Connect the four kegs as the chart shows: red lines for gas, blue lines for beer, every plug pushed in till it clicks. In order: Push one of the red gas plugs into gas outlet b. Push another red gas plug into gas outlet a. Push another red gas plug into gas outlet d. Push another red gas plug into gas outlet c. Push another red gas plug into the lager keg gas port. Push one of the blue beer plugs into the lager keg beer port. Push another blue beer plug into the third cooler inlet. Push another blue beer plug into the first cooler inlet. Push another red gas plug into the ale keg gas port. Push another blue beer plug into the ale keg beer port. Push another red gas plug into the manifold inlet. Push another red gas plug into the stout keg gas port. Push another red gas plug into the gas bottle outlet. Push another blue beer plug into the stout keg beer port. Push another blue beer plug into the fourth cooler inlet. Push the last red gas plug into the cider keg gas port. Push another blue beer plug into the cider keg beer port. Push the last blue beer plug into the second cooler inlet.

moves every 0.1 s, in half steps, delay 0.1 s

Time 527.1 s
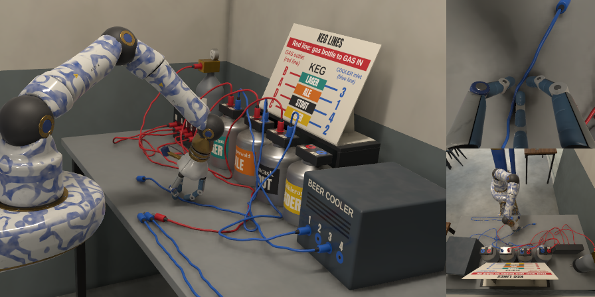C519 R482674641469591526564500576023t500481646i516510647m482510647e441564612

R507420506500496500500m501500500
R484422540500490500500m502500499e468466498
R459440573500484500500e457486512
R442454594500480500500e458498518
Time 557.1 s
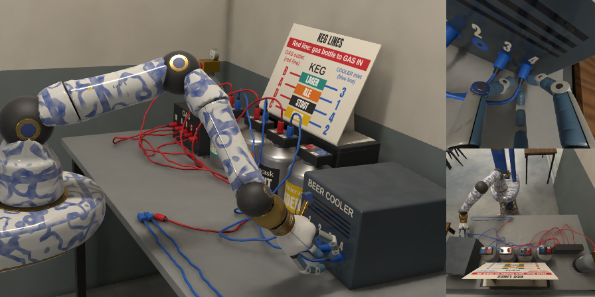C519 R569665539567568529536503407024t500481646i520509647m484509646e483567565

R424418491491488504500i496501499e455420520
R413424509480476508500e445420528
R406450540469460510500e438432543
R402478570463446513500e438450557
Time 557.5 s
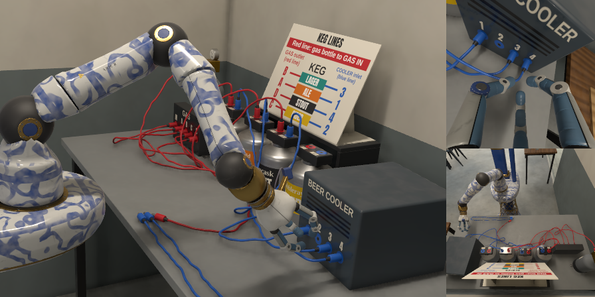C519 R553648537564571529544497410023t500481646i517510646m484509646e474552568

R405494587460434516500e437464561
R408500590458426518500e439472559
R411502586462420517500e442480554
R416504585466418518500e448486547
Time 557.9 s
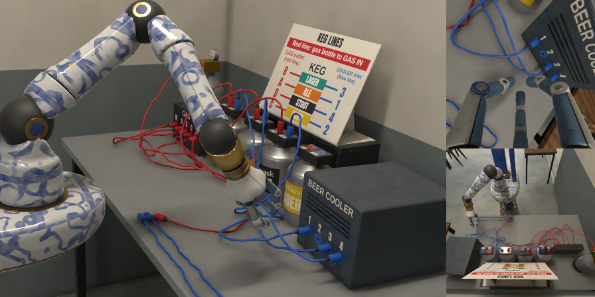C519 R535645551547583531574483435022t500481646i517510646m484509646e461543580

R416504583472414519500e453492540
R418502581478412518500e458496536
R418504581484410519500e465498532
R416504585490410520500e468498528
